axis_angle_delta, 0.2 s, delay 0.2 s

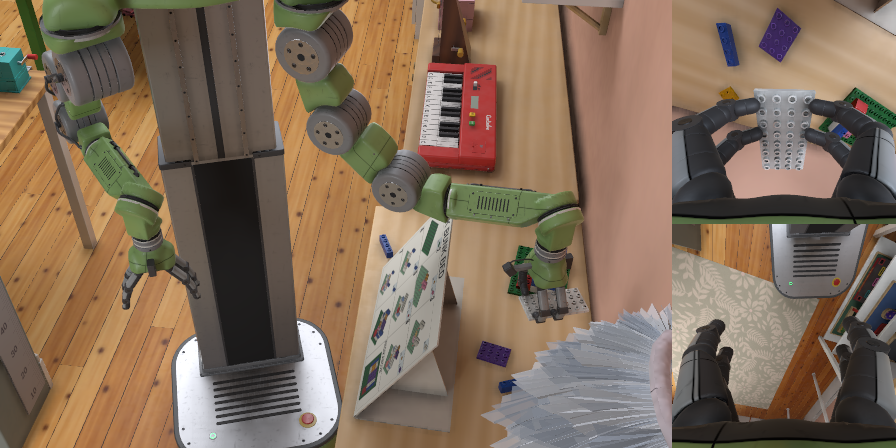R 159 -166 838, 0 0 -100, 0 100 0, 126, tips 18 -74 147, 18 74 147, -18 74 147, -18 -74 147. L 360 599 850, 1 1 -100, -100 2 -1, 49, tips 19 33 133, 18 -32 133, -18 -32 133, -18 32 133. Base. Camera 1374 14 2109, -72 12 -68, 18 98 -2

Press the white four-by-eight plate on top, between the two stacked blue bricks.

right position: 0.0 0.1 0.0; thumb: 0.0 0.0 0.0; ring: 0.0 0.0 0.0
left position: -7.4 4.3 0.0; rotation: -0.02 0.01 1.00 31.9; gripper: 3.3; thumb: 0.0 -1.3 -0.4; index: 0.0 1.8 -0.7; middle: 0.0 1.8 -0.8; ring: 0.0 -2.0 -0.7
base: 0.0 0.0 0.0
